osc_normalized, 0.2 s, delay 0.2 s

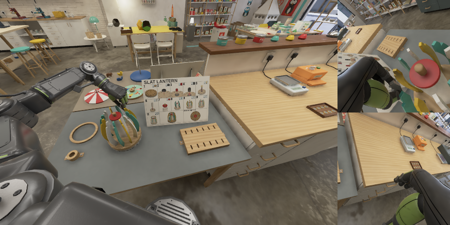R 351 -340 1197, 1 0 -100, 97 -25 1, 96, tips 15 -12 123, 21 106 124, 4 106 125, -13 107 122, -28 104 102. L 451 390 993, 3 -11 -99, -4 99 -11, 0, tips 15 -38 124, 16 -53 126, 6 -45 63, -10 -43 56, -22 -42 50. Base. Head 17 46. Camera 99 24 1409, 67 21 -72, 30 -96 0

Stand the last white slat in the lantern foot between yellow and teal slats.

[0.000, 0.000, 0.000, 0.000, 0.000, 0.000, -1.00, 0.000, 0.000, 0.000, 0.000, 0.000, 0.000, 0.000, 0.000, 0.000, 0.000, 0.000, 0.000, 0.000, 0.000, 0.000, -0.001, 0.000, -0.031, 0.000, 0.000, 0.000, 1.00, 0.000, 0.000, 0.000, 0.000, 0.000, 0.000, 0.000, 0.000, 0.000, 0.000, 0.000, 0.000, 0.000, 0.000, 0.000, 0.000, 0.000, 0.000, 0.000, 0.000]
